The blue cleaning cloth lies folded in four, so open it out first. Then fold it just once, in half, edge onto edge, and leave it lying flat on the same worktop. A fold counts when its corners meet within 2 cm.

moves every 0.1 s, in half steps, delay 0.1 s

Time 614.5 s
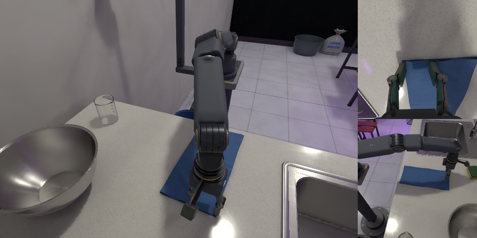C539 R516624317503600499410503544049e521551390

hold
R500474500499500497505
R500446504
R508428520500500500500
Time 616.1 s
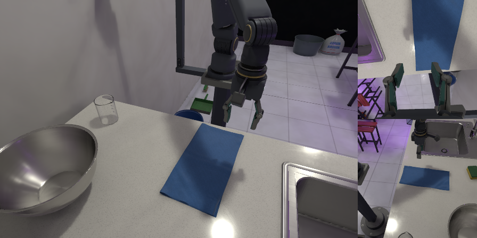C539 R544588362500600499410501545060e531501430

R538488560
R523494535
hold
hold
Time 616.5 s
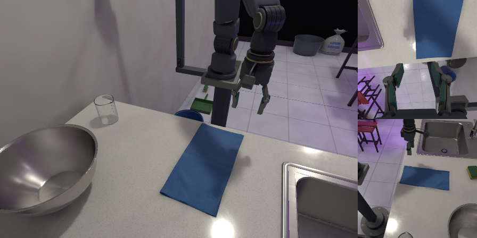C539 R549587371500600499410501545060e536497437

R501500498502500501500
hold
hold
hold
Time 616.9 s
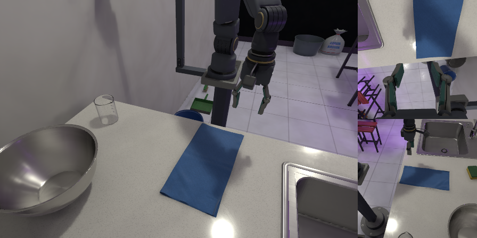C539 R549587370500600500410500545060e536498437

hold
hold
hold
hold
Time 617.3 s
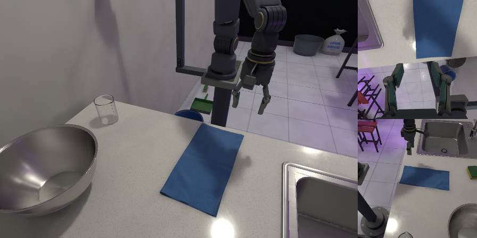C539 R549587370500600500410500545060e535498436

hold
hold
hold
hold
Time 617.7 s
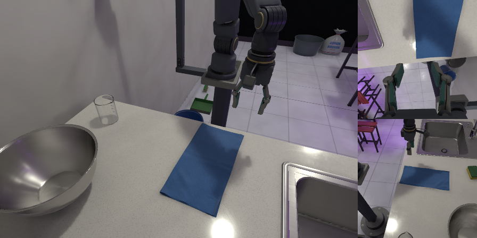C539 R549587370500600500410500545060e535498436

done
